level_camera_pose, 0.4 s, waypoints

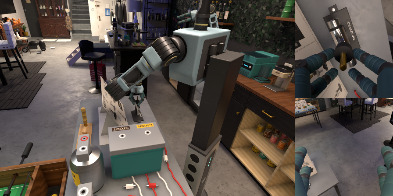R 251 97 1403, -90 35 25, 29 7 95, 112, tips 19 -66 131, 19 66 131, -19 66 131, -19 -66 131. L -47 598 1008, 0 100 0, 99 0 -14, 25, tips 19 20 131, 19 -21 131, -19 -17 130, -19 16 131. Base. Camera 735, 2 49 87, 100 -4 0
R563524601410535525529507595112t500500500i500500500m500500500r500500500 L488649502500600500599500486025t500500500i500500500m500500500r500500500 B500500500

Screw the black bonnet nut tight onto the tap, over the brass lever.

L486650503500600500584500446008t500485494i500521492m500516494r500483494
